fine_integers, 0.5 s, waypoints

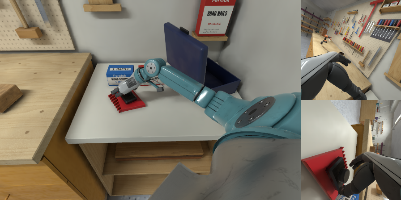R 557 -386 1063, 63 -24 -73, 26 96 -9, 70, tips 15 4 124, 21 88 125, 4 89 125. L 454 -10 1434, 51 -79 -33, -85 -52 -8, 96, tips 15 12 123, 21 -106 124, 4 -106 125. Camera 82 -60 1536, 50 -53 -69, -73 -69 0
55672,-38591,106325,2787,23927,-2279,6987,1529,369,12449,2106,8844,12526,417,8868,12535,45435,-961,143440,18955,-11451,14137,9600,1513,1192,12311,2121,-10561,12426,409,-10614,12531

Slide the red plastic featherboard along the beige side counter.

55673,-38591,104725,2798,23927,-2292,6609,1550,661,12469,2109,8693,12528,421,8716,12540,45390,-964,143464,18953,-11455,14143,9600,1513,1192,12311,2121,-10561,12426,409,-10614,12531
